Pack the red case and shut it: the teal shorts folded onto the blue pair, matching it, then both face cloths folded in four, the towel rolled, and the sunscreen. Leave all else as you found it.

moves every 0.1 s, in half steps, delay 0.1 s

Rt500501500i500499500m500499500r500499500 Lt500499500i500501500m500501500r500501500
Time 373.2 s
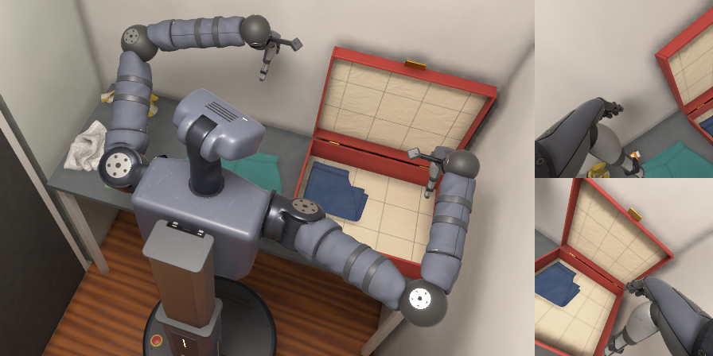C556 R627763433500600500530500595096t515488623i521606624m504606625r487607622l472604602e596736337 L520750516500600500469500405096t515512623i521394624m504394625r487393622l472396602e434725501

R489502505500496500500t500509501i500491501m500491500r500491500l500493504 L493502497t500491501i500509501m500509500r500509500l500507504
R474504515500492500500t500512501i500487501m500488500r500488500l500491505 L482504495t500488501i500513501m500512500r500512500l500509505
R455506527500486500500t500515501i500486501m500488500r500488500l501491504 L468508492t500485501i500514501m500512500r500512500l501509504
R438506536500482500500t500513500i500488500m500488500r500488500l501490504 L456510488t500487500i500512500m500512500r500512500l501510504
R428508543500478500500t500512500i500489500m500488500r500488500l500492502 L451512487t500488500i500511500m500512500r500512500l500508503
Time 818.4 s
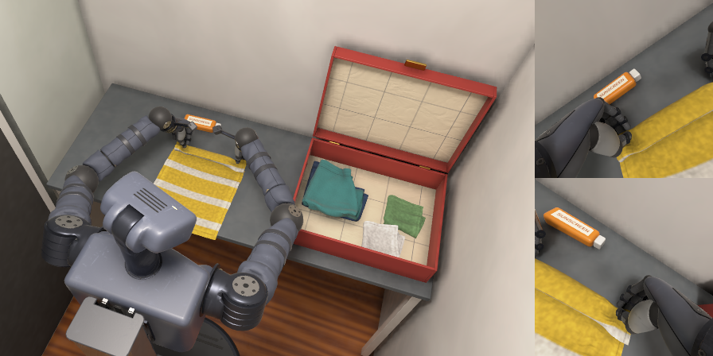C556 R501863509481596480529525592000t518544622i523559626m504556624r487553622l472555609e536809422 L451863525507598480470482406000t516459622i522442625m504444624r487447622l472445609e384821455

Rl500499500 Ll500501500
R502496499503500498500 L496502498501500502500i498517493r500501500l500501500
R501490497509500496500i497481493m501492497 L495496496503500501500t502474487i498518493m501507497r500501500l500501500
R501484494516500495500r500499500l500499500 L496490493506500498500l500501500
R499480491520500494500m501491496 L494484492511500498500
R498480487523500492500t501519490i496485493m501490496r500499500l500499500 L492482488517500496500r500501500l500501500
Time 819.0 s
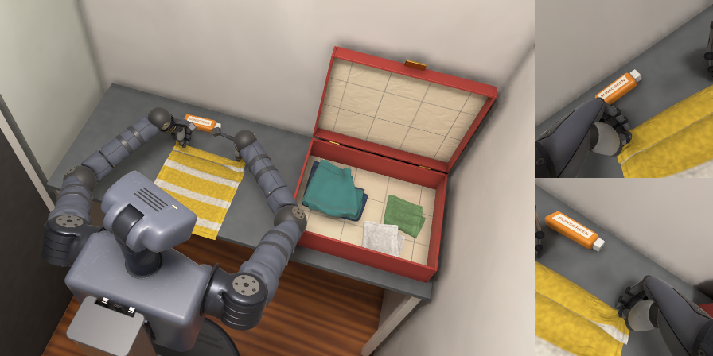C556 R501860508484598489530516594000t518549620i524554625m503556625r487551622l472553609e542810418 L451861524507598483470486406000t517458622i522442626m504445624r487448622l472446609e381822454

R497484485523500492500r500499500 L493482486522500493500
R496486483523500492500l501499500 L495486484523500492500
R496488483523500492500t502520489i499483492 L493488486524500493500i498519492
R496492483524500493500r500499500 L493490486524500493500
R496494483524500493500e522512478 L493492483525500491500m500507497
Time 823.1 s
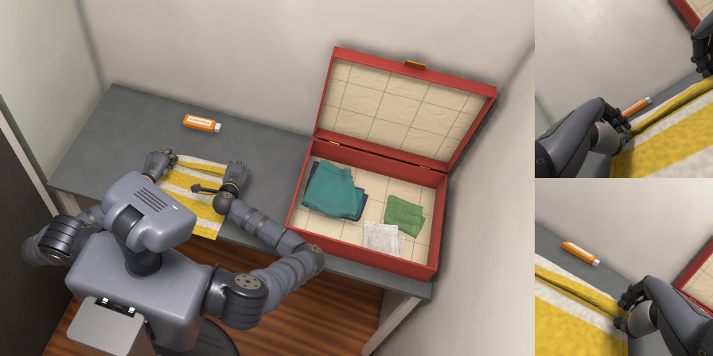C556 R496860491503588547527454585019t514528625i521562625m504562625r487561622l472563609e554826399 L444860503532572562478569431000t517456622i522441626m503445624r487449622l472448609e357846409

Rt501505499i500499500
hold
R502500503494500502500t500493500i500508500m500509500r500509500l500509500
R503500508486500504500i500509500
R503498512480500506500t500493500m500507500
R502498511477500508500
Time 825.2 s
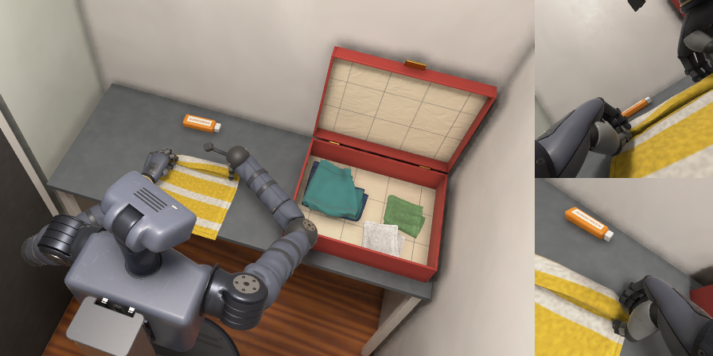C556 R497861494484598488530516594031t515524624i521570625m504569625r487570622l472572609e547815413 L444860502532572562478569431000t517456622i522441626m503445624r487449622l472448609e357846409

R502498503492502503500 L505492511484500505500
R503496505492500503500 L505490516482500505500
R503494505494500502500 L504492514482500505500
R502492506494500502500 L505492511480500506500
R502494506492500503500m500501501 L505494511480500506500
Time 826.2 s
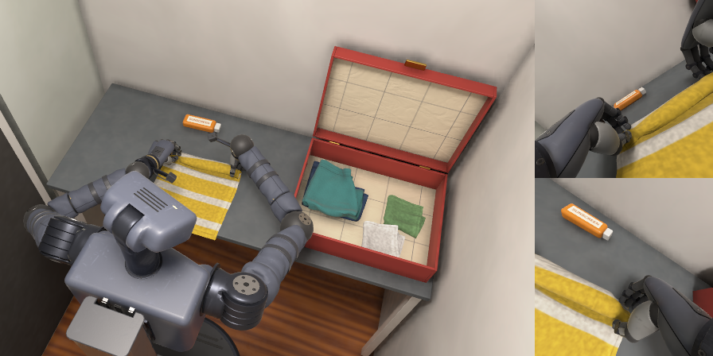C556 R498859497480595477529528591032t515524624i521570625m504570626r487570622l472572609e543811417 L446858508524591535473541413000t516457622i522441626m503445624r487450622l472448609e358834431

R503500508497500499500 L505498516482500505500
R504502509497500499500 L505500516480500506500
R502502511497500502500 L505500516480500506500t503474487m501508497
R503502512497500502500 L505502516483500507500e516480532
R505502511 L505502516483500507500i498520492e518482531
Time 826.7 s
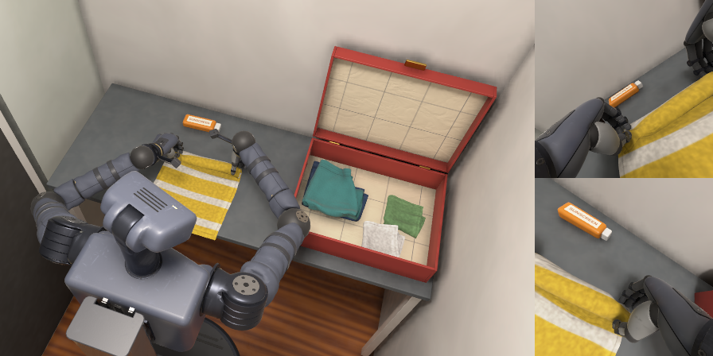C556 R498860499479594474529531590031t515524624i521570625m504570626r487570622l472572609e541810419 L447858511519597518471523407000t516457622i522442626m503446624r487450622l472448609e362829439

R505502511497500499500 L503502515480500506500r500501500
R503502512 L504504514482500505500i498521491l500501500
R501502509498500501500 L504502509491500504500t503473486m501508496
hold
Li494516493
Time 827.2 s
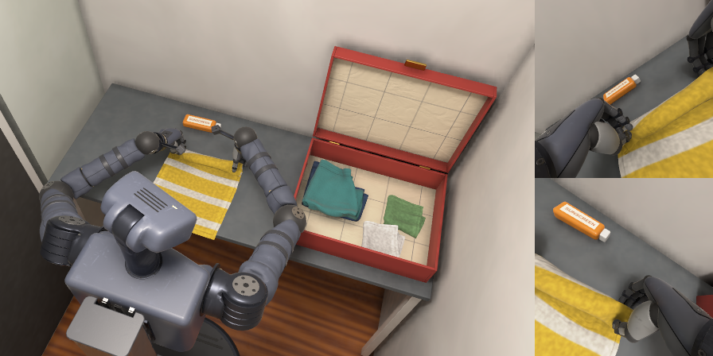C556 R499860502478594472529533590031t515524624i521570625m504570626r487570622l472572609e538809421 L448859514514599505470509405000t516455622i525449624m504445625r487451622l472449609e367827444

Lt503477488i495510495
Lt503478488i495511495
R500500500502500499500m500501500r500501500 L499502503t503480489i497512494
R501502502508500497500 L500504512506500498500t502493496i499504498m501502498r500493500l499493501
R501504502512500497500 L504504517511502495500t501513502i500491500m501492500r500484500l499484501
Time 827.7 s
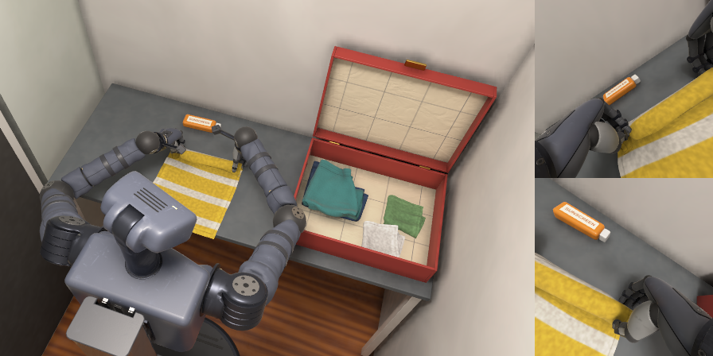C556 R499860502478594473529533590031t515524624i521570625m504570626r487570622l472572609e539809420 L448859514514599505470509405000t514452621i520448625m503444625r487450622l472449609e367827444

R501504502512500497500e515502490 L504504514511502495500t501525504i501480502m501488500r500481500l500481500
R500502500511500495500 L503504512511500498500t501528504i500482501m501488500l501489499
R500502500509500496500 L502504511503498501500t500521502i500484500m501491499r500492500l501493499
R500504500506500498500 L502506506494500502500t500506500i499489499m501495499l501496499
R501502502504500499500 L502504506488500503500t500499500
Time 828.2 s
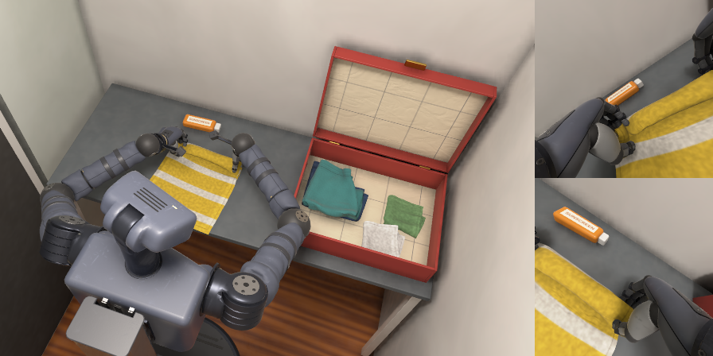C556 R499861503482597483530522593032t515524624i521570625m504571626r487571622l472572609e542811418 L449860518516598512470517406034t515478624i521431625m504428626r487430622l472430609e367828443

R499502503503500498500 L503504505486500504500i499494501m500501500
R500504500503500498500 L503504505486500504500m500503500
R500504500 L501506504486500504500i500497502m500504500
R500502500503500501500 L501506504486500504500i500498501m501505499
R500502500504500499500 L502506503486500504500i500499501m501505499
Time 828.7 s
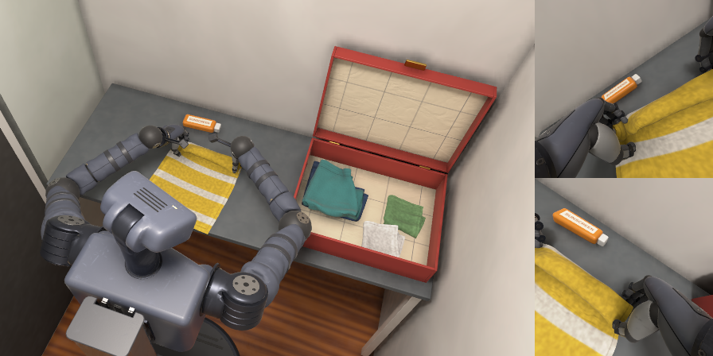C556 R500862503483598486530518594032t515524624i521570625m504571626r487571622l472572609e543812417 L449861519513599499469503405036t515477624i521426625m504425625r487429622l473427609e372825448

L501510502484500505500m500505499
R501502502503500498500 L501510502484500505500i500499501m500505500
R501502502503500498500 L501512502484500505500m500505500
R500502500504500499500 L500514500486500504500
Lm501504499r500500499
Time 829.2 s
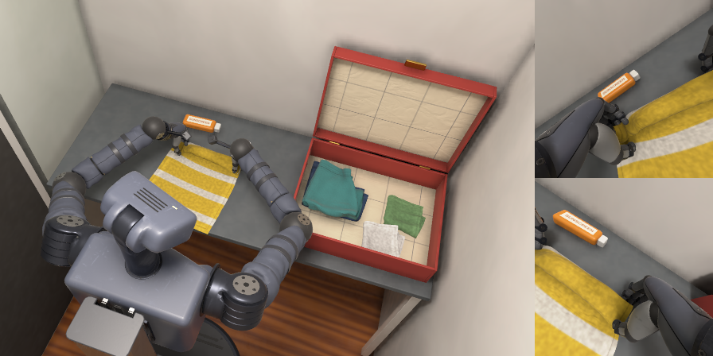C556 R500862503484598490530515594032t515524624i521570625m504571626r487571622l472572609e544813416 L449861520509599487469491405033t515477624i521430626m504429625r487429622l473427609e377823451

R499500503500500500500
Rt500499500 L498514497497500502500
hold
Lm500504500
hold
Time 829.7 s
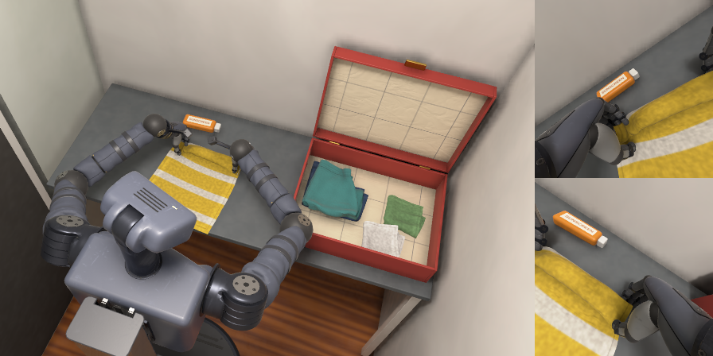C556 R500862503484598491530514594032t515523624i521570625m504571626r487571622l472572609e544813416 L449861520509599486470489405033t515477624i521430625m504429625r487429621l473427609e377823452

L498504497i500495500r501499501
R500502500 L499492498
L501486502m500504499r500500501
L503484508
L507488524i499497501
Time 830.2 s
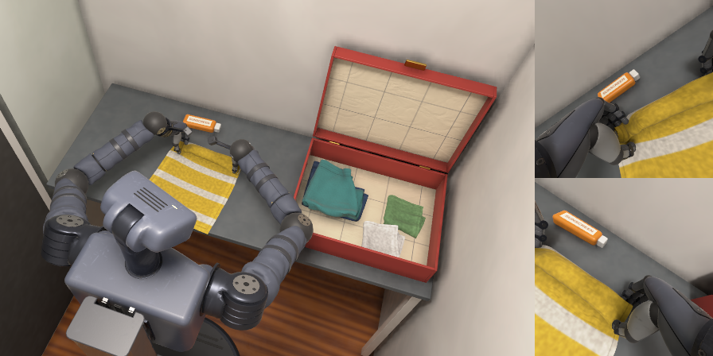C556 R500862503484598491530514594033t515523624i521570625m504571626r487571622l472572609e544813416 L449858520508598485470488406033t515477624i521427625m504431625r488428622l473427609e378822453

L511494543498500501500m500501499
L511506543495500503500i499500500
L509516528491500504500i500501500m500499500
L504522514488500503500i500502500
L502526506488498503500i500503500m500498501
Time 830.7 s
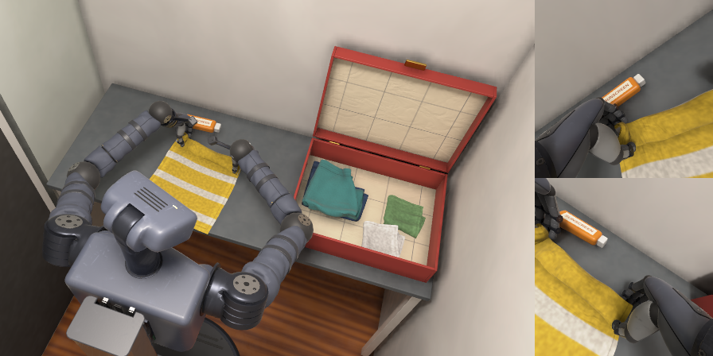C556 R500862503484598491530514594033t515523624i521570625m504571626r487571622l472572609e544813416 L452860528506597478470480407033t515477624i521426626m504432624r488429622l473427609e387818457

Rt500501500 L501520502m500497501
L500510500498500501500i500503499
Li500503499m500496501
Lm500496501
Lm500496501r500500499
R499500503498500501500m500499500r500499500 L499506498498500501500t500499500i500501500m500498501r500503500l500503500
R501496504491500504500 L500502500497500502500t500494499i500502500m500500501r500505500l500505500
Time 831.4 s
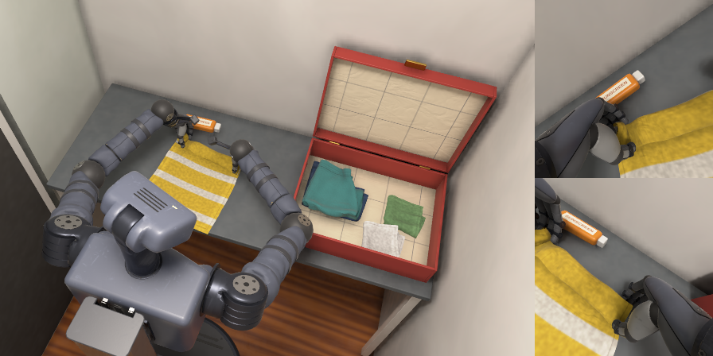C556 R500862503484598490530514594032t515524624i521570625m504571626r487571622l472572609e544813416 L452862529505597475470477407033t515478624i521429625m504431625r488429621l473427609e390818458

R500492507483500504500 L500498500492500503500t501490498i500504499m500502500r500505500
R500490507480500506500 L501494502492500503500t501490498i500505499l500503500
R498492508483500507500 L501490502494500502500t500495499r500502500l500502500
R501494504491500504500 L500492500496500501500t499501500i500501500r500502500l500502500
Lr500502500l500502500
